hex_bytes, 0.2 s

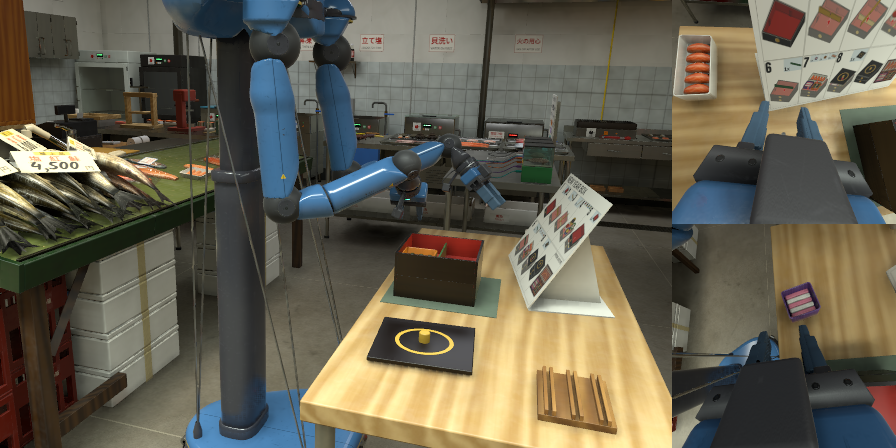R 218 373 1574, 17 71 68, 97 0 -25, 42. L 484 357 1663, 61 69 -38, -53 0 -85, 42. Base. Camera 1345, 1 25 97, 100 -2 0

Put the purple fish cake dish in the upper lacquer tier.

8008008008008008008DF8008008008008008008E67D99F16EC
